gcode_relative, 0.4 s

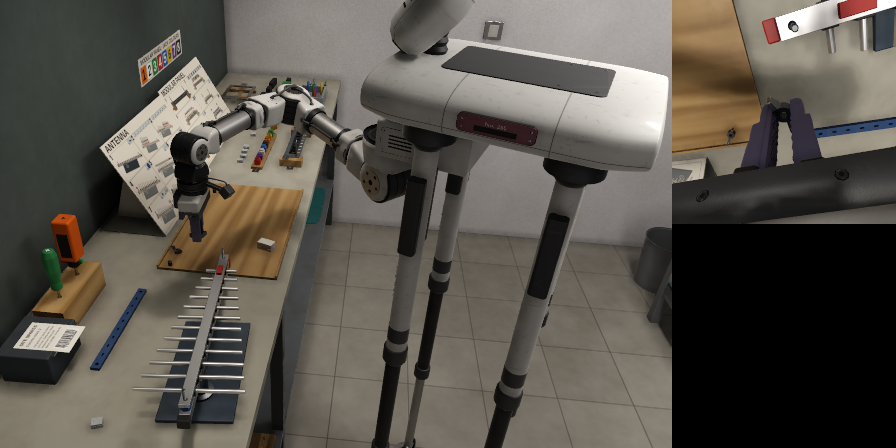R 614 246 160, 0 0 -100, -44 90 0, 13. Base. Camera -182 1115 917, 38 -76 -53, -88 -47 4

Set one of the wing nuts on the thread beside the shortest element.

G91 G1 X-53.9 Y74.7 Z15.0 A0.0 B0.1 C6.2 S0.0
